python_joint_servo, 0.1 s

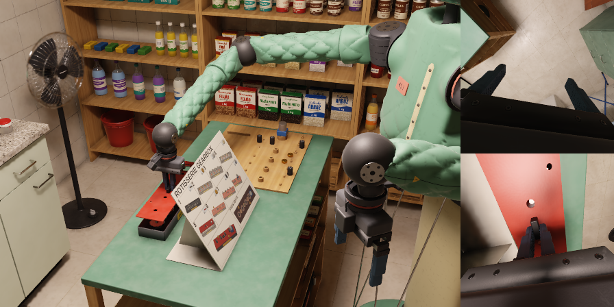R joints 77 48 -97 85 -98 73 -13, 853 -347 102, 0 0 -100, 80 -61 0, 12. L joints 116 76 -105 102 98 -98 26, 694 581 486, 0 0 -100, 0 100 0, 110. Torso joints 888. Base. Camera 1138 1199 1135, -27 -82 -50, -94 33 -3
right.servo_j([1.352, 0.837, -1.696, 1.491, -1.709, 1.268, -0.234])
right.gripper.move(0.012)
left.servo_j([2.024, 1.333, -1.831, 1.785, 1.708, -1.718, 0.449])
left.gripper.move(0.110)
torso.move(0.888)
base.move(0.000, 0.000, 0.000)

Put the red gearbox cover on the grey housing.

right.servo_j([1.349, 0.834, -1.696, 1.486, -1.711, 1.266, -0.235])
right.gripper.move(0.000)
left.servo_j([2.023, 1.333, -1.831, 1.784, 1.708, -1.718, 0.448])
